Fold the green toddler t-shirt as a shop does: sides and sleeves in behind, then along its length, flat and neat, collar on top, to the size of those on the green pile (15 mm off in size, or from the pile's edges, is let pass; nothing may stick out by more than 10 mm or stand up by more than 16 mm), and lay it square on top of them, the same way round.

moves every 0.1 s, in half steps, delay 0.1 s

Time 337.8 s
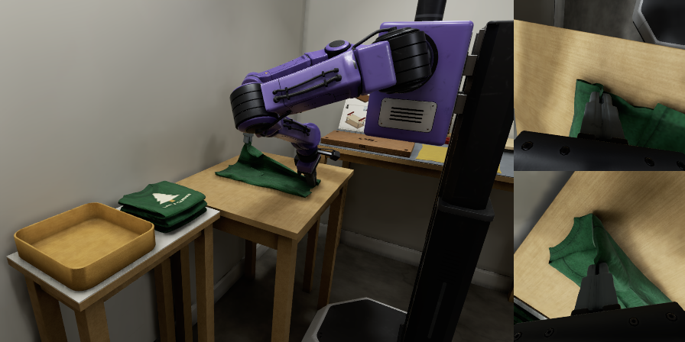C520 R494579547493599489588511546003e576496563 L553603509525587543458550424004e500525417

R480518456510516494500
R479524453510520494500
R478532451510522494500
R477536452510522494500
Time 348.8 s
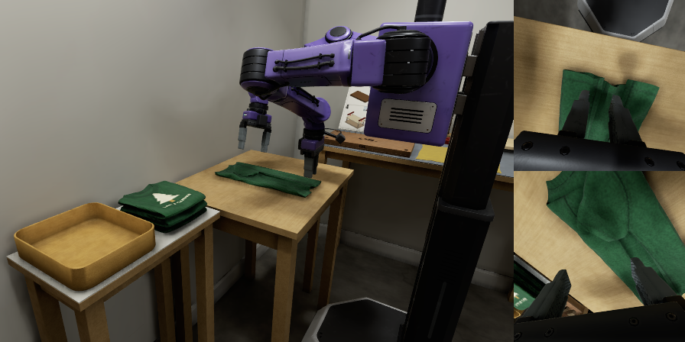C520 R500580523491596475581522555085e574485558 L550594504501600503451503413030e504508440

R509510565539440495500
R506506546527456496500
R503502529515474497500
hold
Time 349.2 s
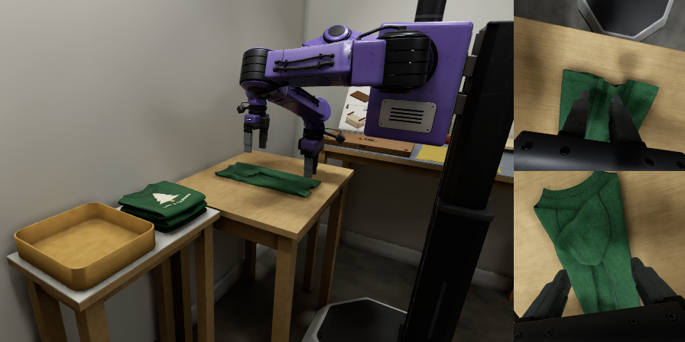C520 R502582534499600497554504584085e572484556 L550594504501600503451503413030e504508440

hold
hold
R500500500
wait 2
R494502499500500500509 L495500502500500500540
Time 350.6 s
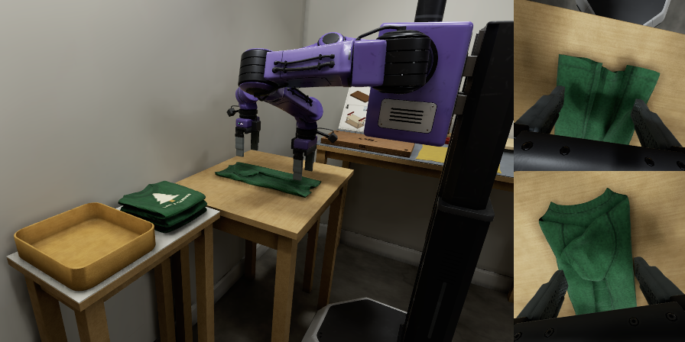C520 R494586536500600500549500587094e566492550 L543595506501600502451502413094e503508438

R473536500 L479504505
R481538502 L485506503499500502500
R487540500 L490510502
R494544499 L496522500499500502500e504518502
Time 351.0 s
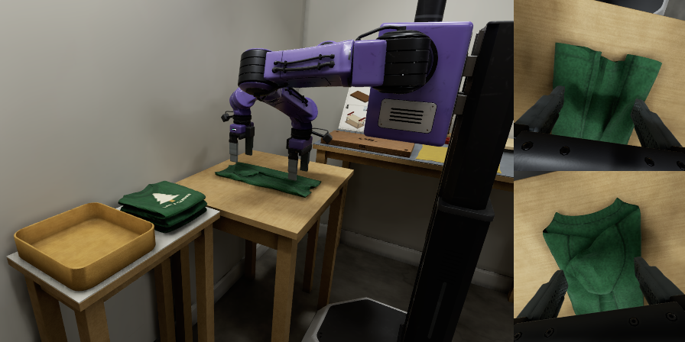C520 R489592536500600500549500587094e563499545 L540595507501600501451501413094e503508438

R496546498 L500534500
R500546500 L500540500
R500542500 L500540500
R500534500 L500532500
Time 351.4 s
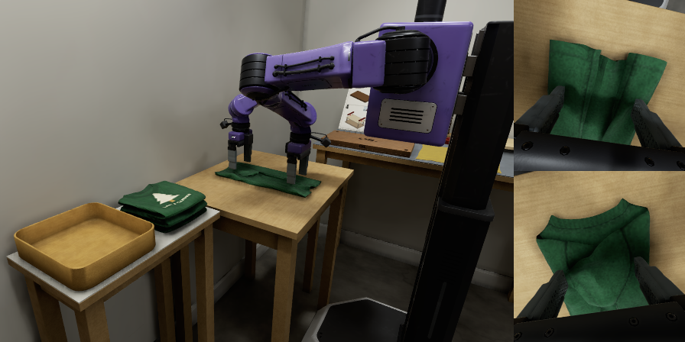C520 R488599536500600500549500587094e562505542 L539600507500600500451500413094e504511438

R500524500 L500524500
R500514500
hold
hold
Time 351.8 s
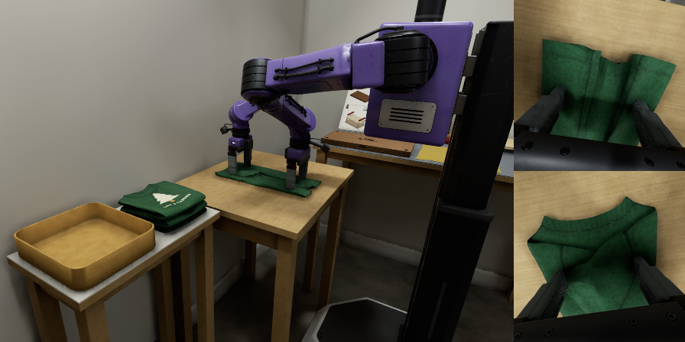C520 R488603536500600500549500587094e562508541 L539604507500600500451500413094e504513439

R500502500
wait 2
L500502500
R500502500
L500504500
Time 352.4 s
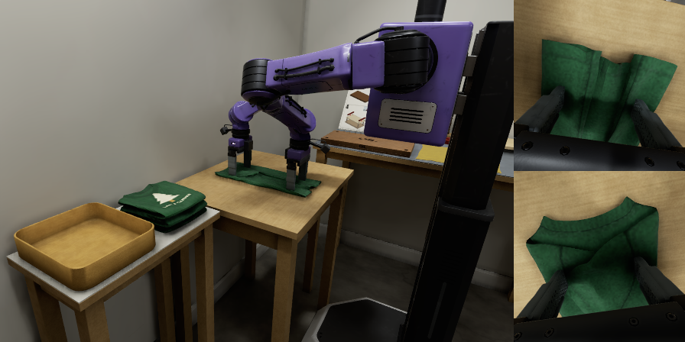C520 R488604536500600500549500587094e562509540 L539604507500600500451500413094e504513439

R500504500 L500504500
R500504500 L500504500
R500504500 L500504500
hold
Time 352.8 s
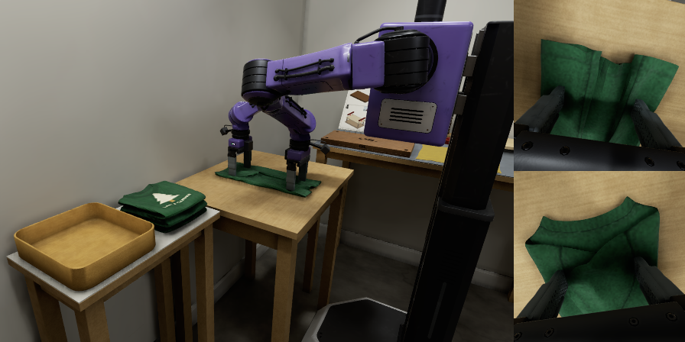C520 R488604536500600500549500587094e562509540 L539605507500600500451500413094e505514439

R500502500
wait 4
R502502501497502501500 L500502500500502500500
R501504503496506503500 L499502497500506500500
R504504509496512503500 L496502491500512500500e497506492
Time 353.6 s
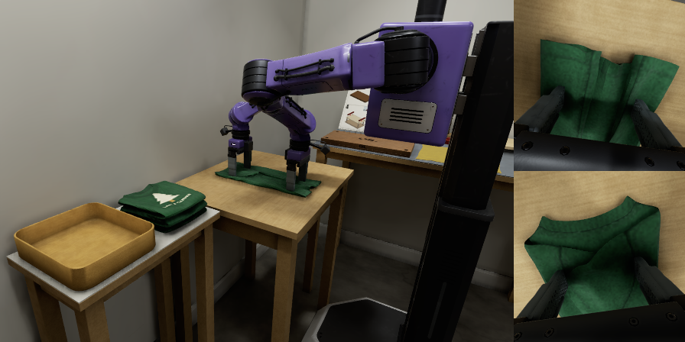C520 R488605536500600500550500587094e562510540 L539605507500600500451500413094e505514439

R510502516497520501500 L492502485500520500500e493506483
R517502524500528500500 L485502477498528499500e489504474
R523502530500534500500 L479502471500534500500e485502468
R525502531500536500500 L474502468500538500500e484500465
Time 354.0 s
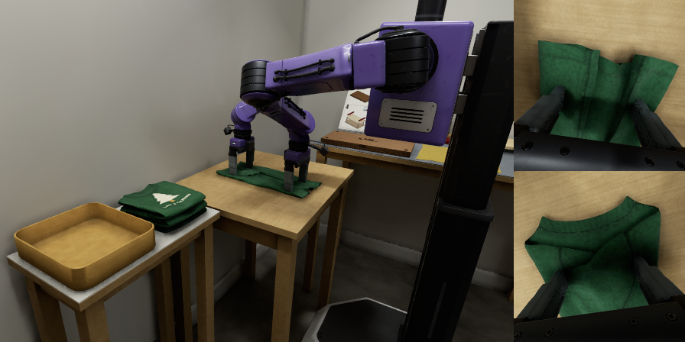C520 R490605538499600499559501581094e563508542 L538605504500600500442500419094e504514437

R526502532500538500500 L472502467500538500500e484498465
R527502530500538500500 L471502469500538500500e486498466
R528502528500538500500 L472502472500538500500e488500467
R531502527500538500500 L469502473500540500500e489498469
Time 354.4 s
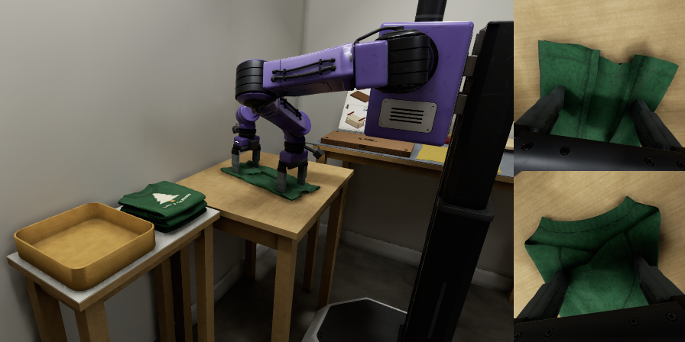C520 R494605543498600499574502567094e565505547 L533605500500600500427500432094e501514432

R532502525500538500500 L467502476500540500500e490502468
R533502524500540500500e517480529 L466502478500540500500
R533502519498540499500e516482526 L465502480500538500500
R536502518498538499500 L464502482500538500500
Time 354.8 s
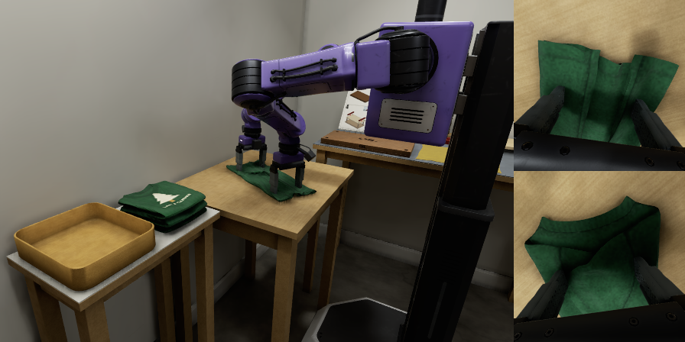C520 R499605546498600500586502550094e567501551 L529605496500600501414500449094e499514426

R536502518500538500500 L464502483499538502500
R536502517500538500500 L463502485499540502500
R538502513500538500500 L460502486500540500500
R539502511500538500500 L459502488500540500500e496504478
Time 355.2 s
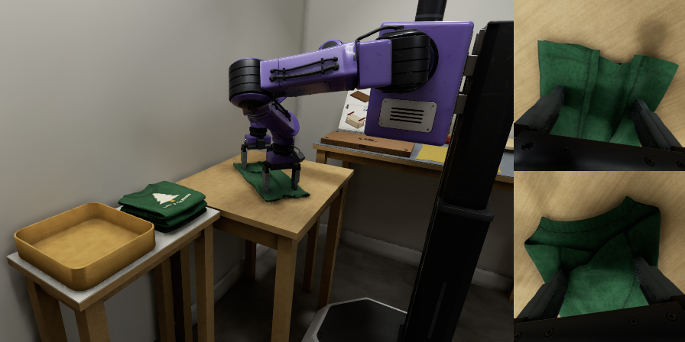C520 R504605549498600500595502532094e569497555 L523605493500600500405500468094e498513423

R538502509500538500500 L459502488500540500500e496504478
R537502503500540500500 L458502490500538500500e497504480
R536502500500540500500 L456502489500538500500e497502480
R536502496500538500500 L454502490500538500500e498506479
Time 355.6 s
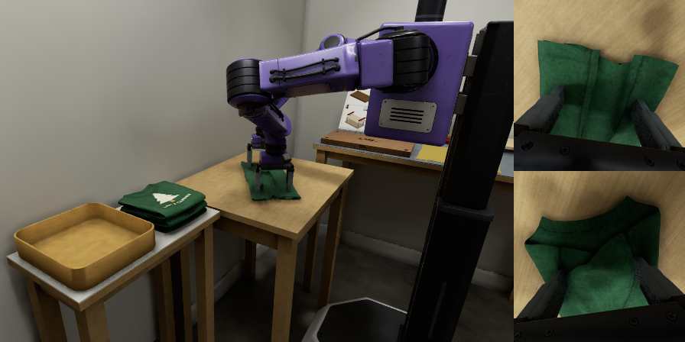C520 R510605550498600500599502511094e571492556 L517605492500600500401500488094e497514419

R536502492500538500500 L455502490500540500500
R536502487501538498500 L455502490499540502500
R535502484501538498500 L455502490499540502500
R536502483500538500500 L457502491500540500500
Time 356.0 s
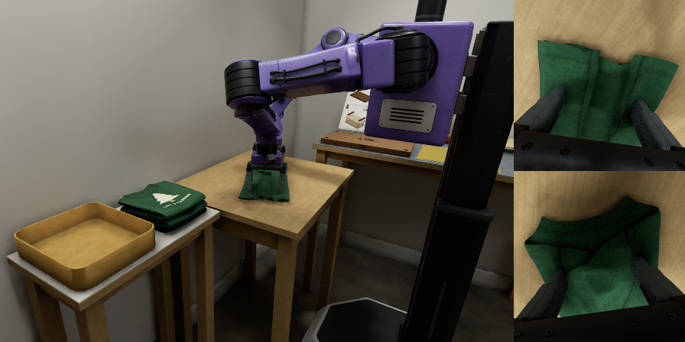C520 R516605549498600501599502490094e571487556 L510605490500600500400500509094e497514416

R539502482500538500500 L458502494500538500500
R539502477500540500500 L460502495500538500500
R538502475500538500500 L463502497500538500500e501510489
R536502474500536500500 L464502500500536500500
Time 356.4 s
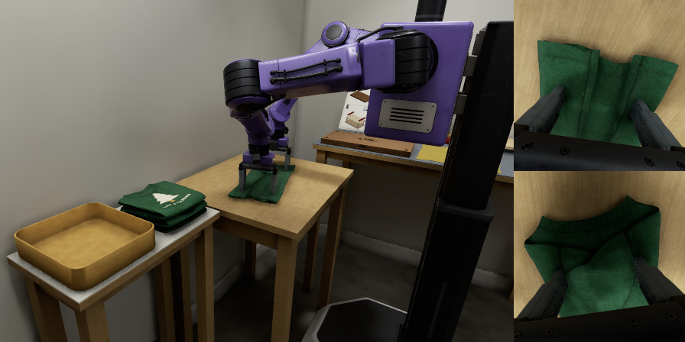C520 R522605546498600501595502470094e571482553 L504605489500600500405500530094e496514414

R532502474500532500500 L469502500500532500500
R526502480500526500500 L475502501500526500500
R520502483500520500500 L481502502500520500500
L488502501
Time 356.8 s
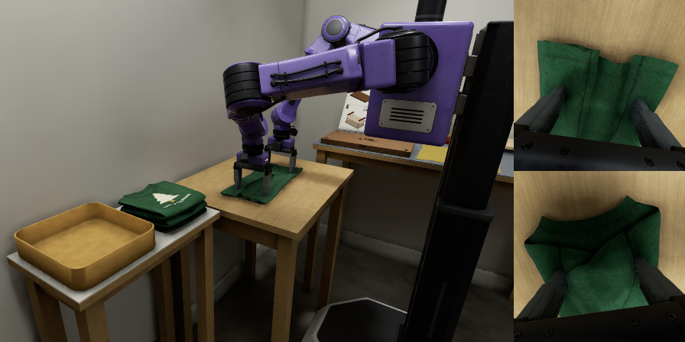C520 R526605542498600501589502454094e569478549 L500605489500600500411500545094e497515413

hold
L496502500500504500500
hold
hold
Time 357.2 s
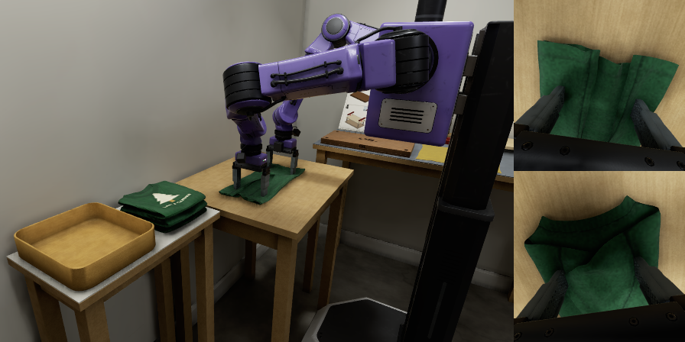C520 R528605541498600501587502450094e569477547 L499605489500600500413500549094e497515413

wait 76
Re503506511
R499502497e513516531
Re524528553
Re535538568
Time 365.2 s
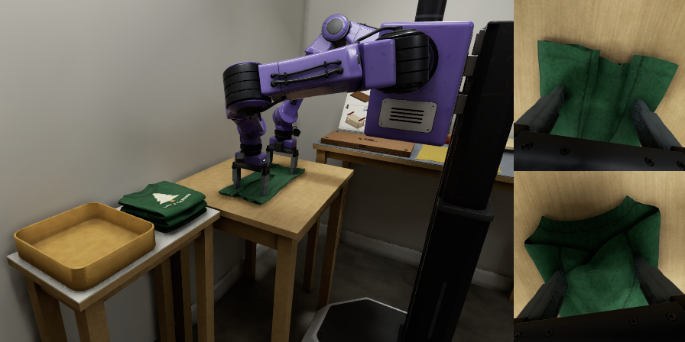C520 R528605541499600501587502450094e570477549 L498605489500600500413500549094e497515413

Re542550576
Re549560579
Re553570577
R496502503e553574568
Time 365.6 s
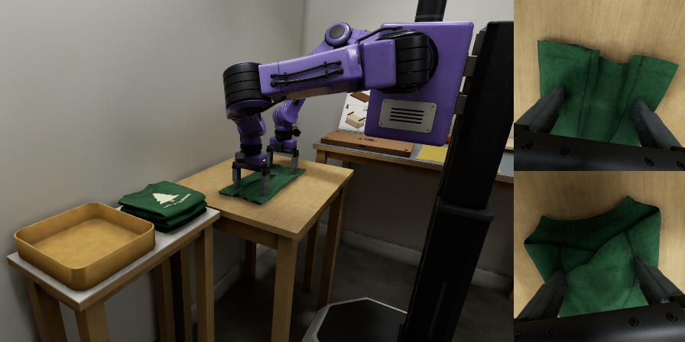C520 R528605540499600501587501451094e576484560 L498605489500600500413500549094e497515413

R499502502502502501500e541560548 L497502501500502500500
R504502497502508501500e523534525 L493502501500506500500
R512502490500514500500e509508509 L487502503500514500500
R519502481500520500500 L482502504500522500500
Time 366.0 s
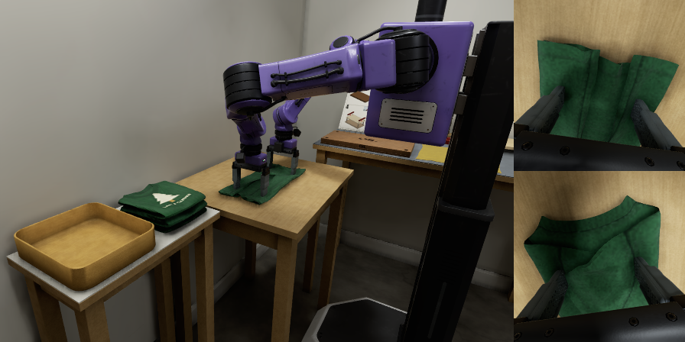C520 R528605540499600501586502449094e583493568 L498605489500600500413500550094e497515413

R525502473500528500500 L479502505500528500500
R531502466500534500500 L476502508500534500500
R534502461500538500500 L475502510500538500500e503510504
R534502457500538500500 L474502511500540500500
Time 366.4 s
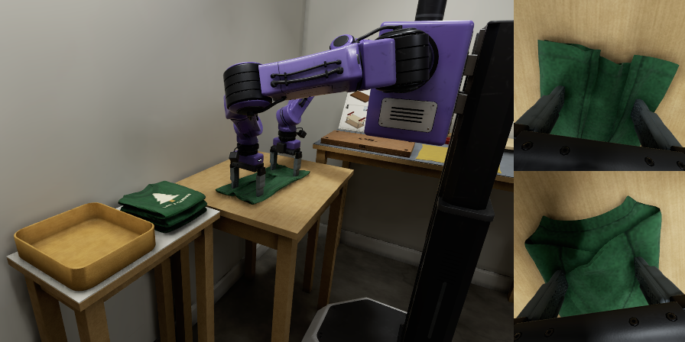C520 R532605537499600501579501438094e582491568 L495605490500600500421500561094e497515414

R535502455500538500500 L476502512500540500500
R533502454500538500500 L477502513500540500500
R531502453502538501500e481484479 L481502515500538500500
R529502452501538498500e480492478 L484502514502538501500
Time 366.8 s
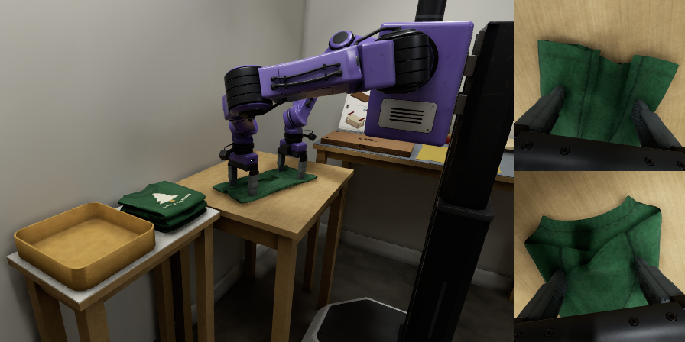C520 R537605530499600501564501423094e580488566 L492605492500600500435500576094e497517415

R528502449501538498500 L485502515502538501500
R527502448500538500500 L487502516500538500500
R525502448500538500500 L488502519500538500500
R522502448500536500500 L490502520500538500500e506512519
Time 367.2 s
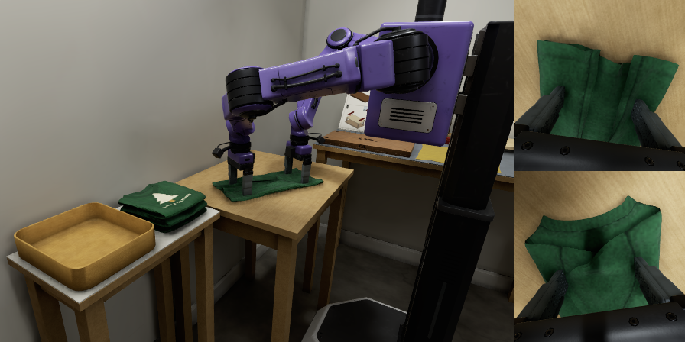C520 R541605522500600501547501412094e577486562 L489605494500600500452500588094e498517417

R523502447500536500500 L494502520500538500500e506512514
R521502446500536500500 L497502519500538500500e506512514
R519502445502536501500 L499502520500538500500
R515502445502536501500 L501502521502538501500
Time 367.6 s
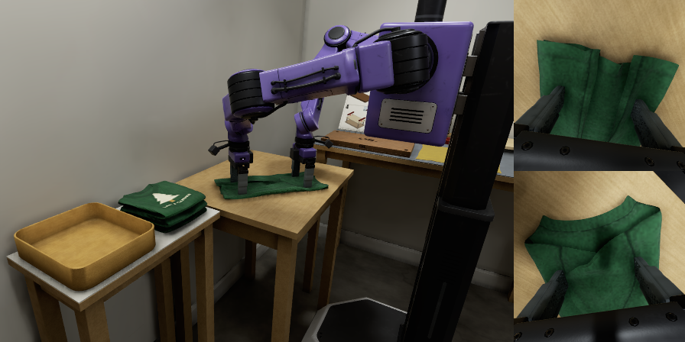C520 R545605514500600501528501404094e573484557 L488605497500600500471500596094e499519420

R513502444500536500500e474504464 L502502521502538501500
R513502444500536500500e476506468 L505502521500538500500
R511502443500536500500 L506502519500538500500
R511502443500536500500 L510502521500538500500
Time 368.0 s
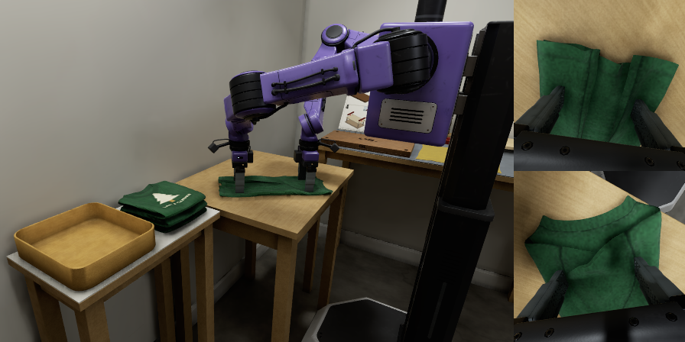C520 R547605505500600501509501400094e569484552 L489605500500600500491500600094e499519423

R508502441500538500500 L512502520500538500500
R508502441500538500500 L514502521500538500500
R506502440500538500500 L517502520500538500500e508510515
R503502441500536500500 L519502521500538500500e509512514
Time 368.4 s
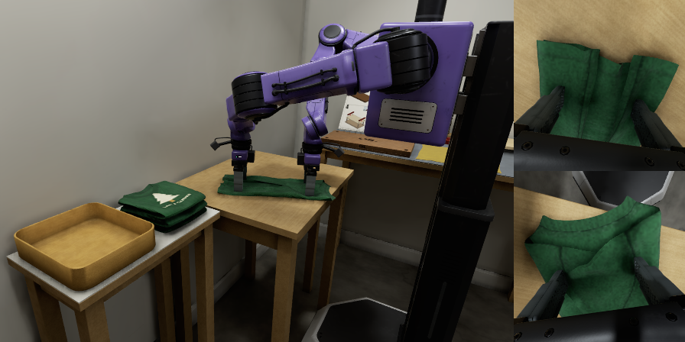C520 R549605497500600501488501401094e565485546 L490605503500600500511500599094e500520425

R502502440500538500500 L521502520500538500500
R501502442500538500500 L522502518500538500500
R500502444500536500500e483518467 L525502517500538500500
R498502447500532500500e486522470 L524502515500534500500
